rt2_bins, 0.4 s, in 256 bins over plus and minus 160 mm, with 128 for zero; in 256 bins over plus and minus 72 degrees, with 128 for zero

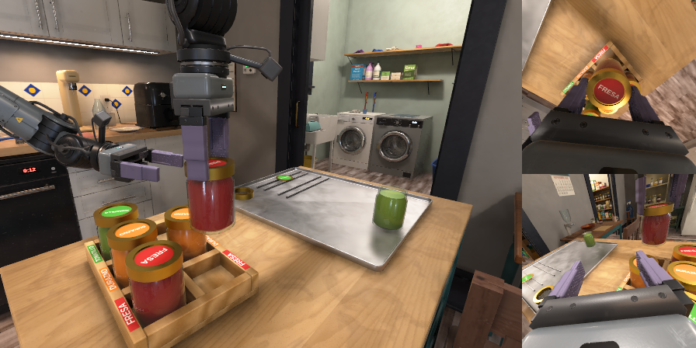R 240 3 173, 66 75 -10, 75 -66 0, 94. L 444 25 225, 0 0 -100, 73 -68 0, 72. Base. Camera 809 -110 330, -81 50 -30, 52 86 1

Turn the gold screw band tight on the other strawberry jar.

0 128 128 128 128 128 128 1 128 126 99 127 128 128 94 128 128 128
